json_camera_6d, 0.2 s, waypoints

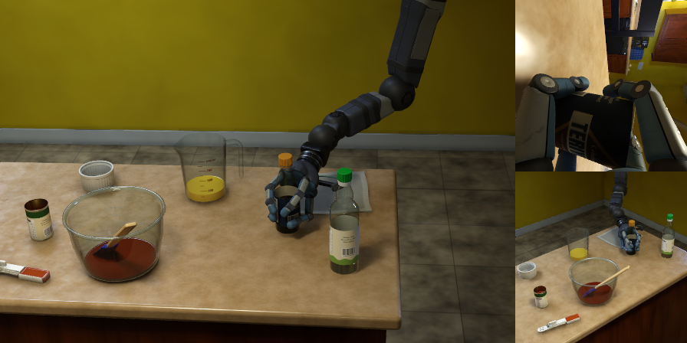R 51 97 1936, -43 70 -57, -76 -62 -19, 33, tips 0 -33 145, 16 -2 142, -2 16 142, -23 2 143. Camera 1998, -4 -88 -48
{"arm": {"position": [0.051, 0.097, 1.936], "rotation": [0.484, -0.353, -0.801, -0.762, -0.620, -0.187], "gripper": 0.033, "thumb": [0.000, -0.033, 0.145], "index": [0.016, -0.002, 0.142], "middle": [-0.002, 0.016, 0.142], "ring": [-0.023, 0.002, 0.143]}}

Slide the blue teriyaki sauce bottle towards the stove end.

{"arm": {"position": [0.092, 0.100, 1.928], "rotation": [0.515, -0.370, -0.773, -0.768, -0.599, -0.226], "gripper": 0.018, "thumb": [-0.001, -0.017, 0.139], "index": [0.010, 0.002, 0.140], "middle": [0.002, 0.010, 0.140], "ring": [-0.003, -0.012, 0.134]}}
